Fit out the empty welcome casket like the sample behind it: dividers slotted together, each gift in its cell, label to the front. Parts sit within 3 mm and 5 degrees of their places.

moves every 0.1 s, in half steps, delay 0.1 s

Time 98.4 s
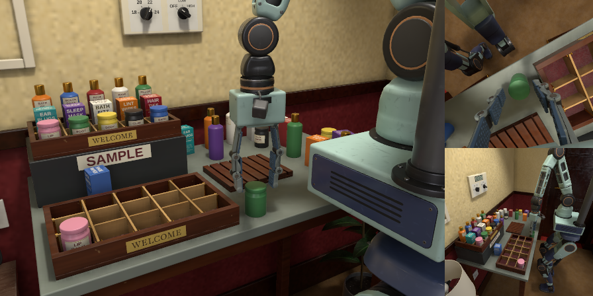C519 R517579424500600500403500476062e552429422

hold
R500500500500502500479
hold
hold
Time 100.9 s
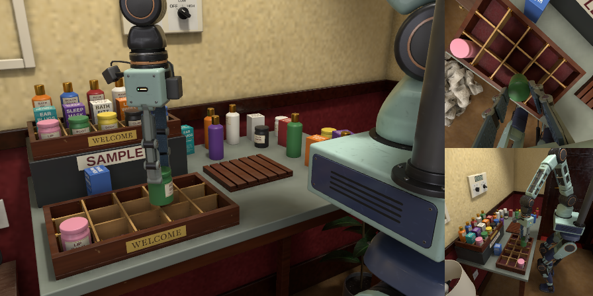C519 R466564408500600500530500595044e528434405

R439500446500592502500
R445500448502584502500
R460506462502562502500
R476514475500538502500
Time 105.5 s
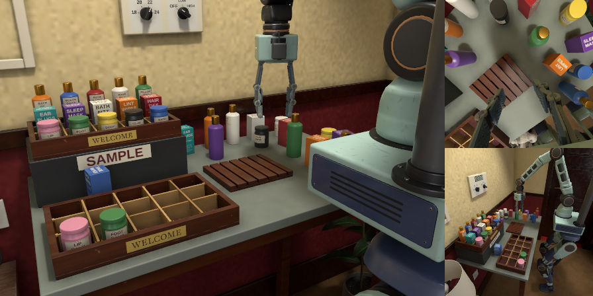C519 R538555488500600499600500503062e558429426

R602500585500514500500
R604500585500514498500
R604502581502514498500
R601512577502514498500
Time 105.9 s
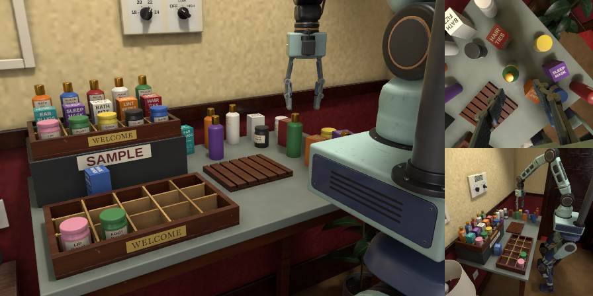C519 R561555507500600499600500493062e563434438

R591526570502512500500
R569552551502508500500
R541570530502504498500
R517562514502502498500
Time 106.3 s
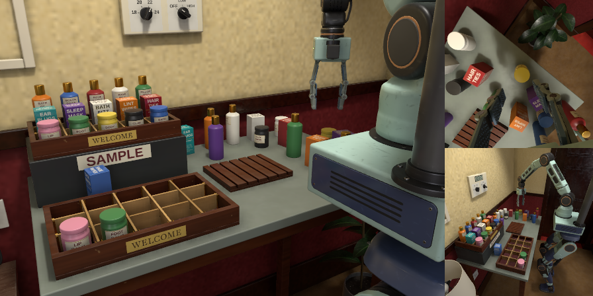C519 R579564520500600499599500485062e568444451

R502540504
R500518498
R498506498
hold
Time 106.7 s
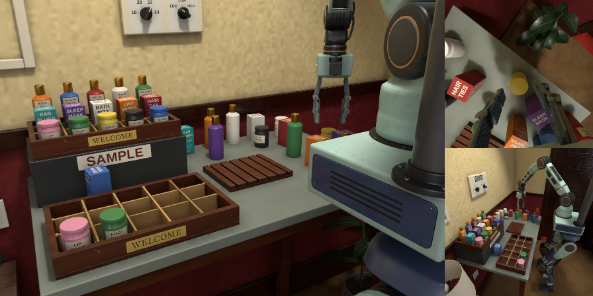C519 R580571521500600500599500484062e568446453

hold
R500516498
R500530498
R498538498
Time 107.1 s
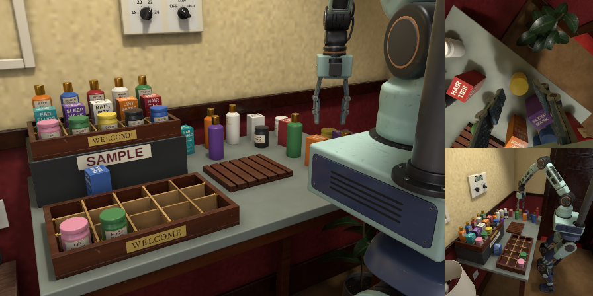C519 R580574521500600500599500484062e568447455

R498532498
R498520498
R500506500
hold
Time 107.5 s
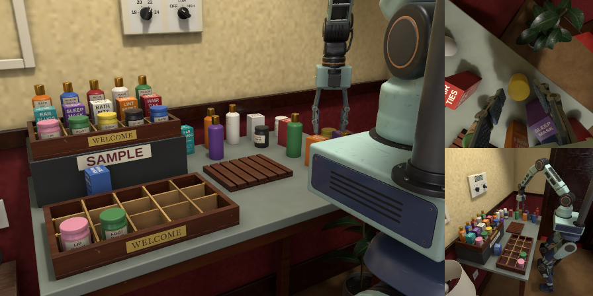C519 R580579520500600500599500484062e568450457

R500498500500500500479
hold
hold
hold
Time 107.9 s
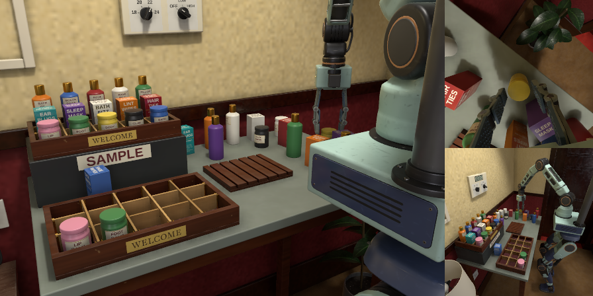C519 R580579520500600500599500484045e568449457

hold
hold
R500500500500500500496
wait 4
R500480500
R500452500
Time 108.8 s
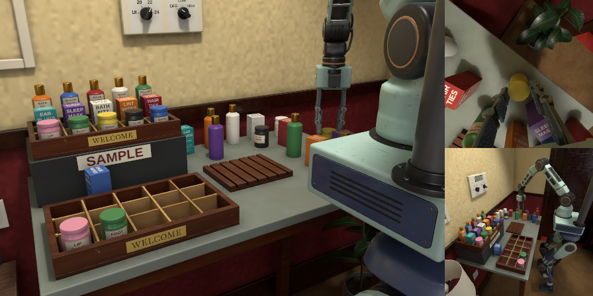C519 R580578520500600500599500484044e568449456

R500416500
R498392500
R487382493498496500500
R468388481498492500500
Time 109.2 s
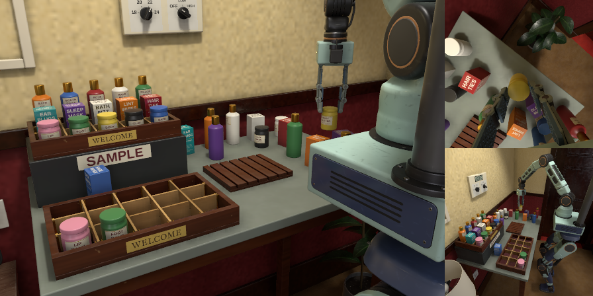C519 R578556520500600500599500486044e568439446

R437412465500486500500
R412444453500480500500
R397474443498476500500
R394492439498472500500
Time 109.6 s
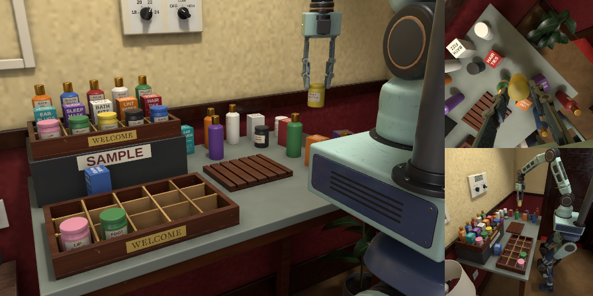C519 R561542510500600501600500500044e564431432

R394500437498472500500
R398500435498474500500
R398500431500472502500
R403500428500472502500
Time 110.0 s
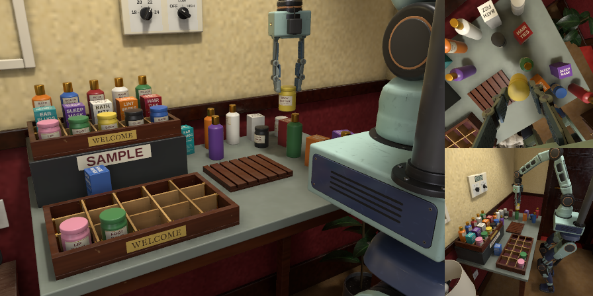C519 R538542496500600501598499521044e560427423

R407500424498474500500
R409500422498474500500
R410498418500474502500
R414500415500474502500
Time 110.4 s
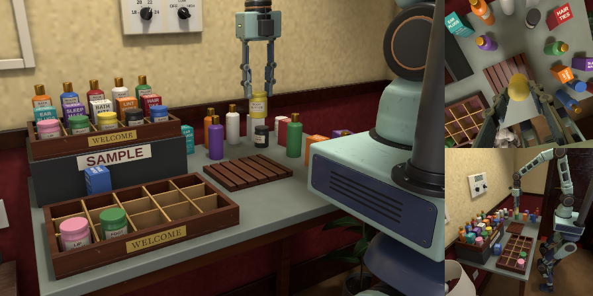C519 R517542478501600501591499541044e557425416

R416500413498472502500
R419500411498472500500
R423500408498474500500
R425500406498474502500
